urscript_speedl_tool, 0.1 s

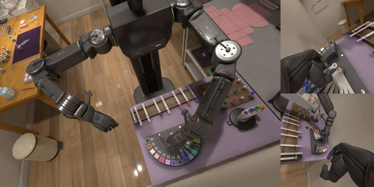R -257 595 190, 0 100 0, 91 0 -42, 10, tips 15 23 91, 15 56 91, 5 37 62, -8 34 55, -18 32 50. L 15 745 145, -4 99 14, 88 -3 48, 0, tips 14 -29 91, 15 -47 92, 6 -36 60, -8 -34 53, -18 -33 48. Base. Camera 809, -18 86 48, 98 20 0

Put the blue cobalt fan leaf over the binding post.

speedl(in_tool([0.000, 0.000, 0.000, 0.00, 0.00, 0.00]), a=5) # right
rq_move(222) # right
set_thumb([0.000, 0.000, 0.000]) # right
set_index([0.000, 0.000, 0.000]) # right
set_middle([0.000, 0.000, 0.000]) # right
set_ring([0.000, 0.000, 0.000]) # right
set_little([0.000, 0.000, 0.000]) # right
speedl(in_tool([0.001, 0.002, 0.015, 0.00, 0.00, 0.00]), a=5) # left
rq_move(255) # left
set_thumb([0.000, 0.000, 0.000]) # left
set_index([0.000, 0.000, 0.000]) # left
set_middle([0.000, 0.000, 0.000]) # left
set_ring([0.000, 0.000, 0.000]) # left
set_little([0.000, 0.000, 0.000]) # left
set_base([0.000, 0.000, 0.00])
